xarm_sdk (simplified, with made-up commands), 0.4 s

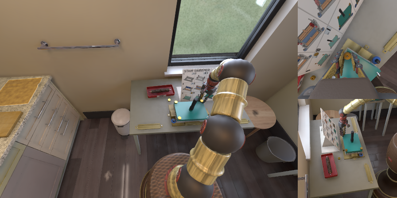R 538 -438 95, 0 -1 -100, -92 -39 0, 23. Base. Camera 51 164 951, 58 -16 -80, -27 -96 0
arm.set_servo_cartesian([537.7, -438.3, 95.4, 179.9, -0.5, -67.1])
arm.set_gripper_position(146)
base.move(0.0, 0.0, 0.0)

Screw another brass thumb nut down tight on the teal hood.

arm.set_servo_cartesian([537.3, -437.0, 96.2, 179.9, -0.4, -96.2])
arm.set_gripper_position(85)
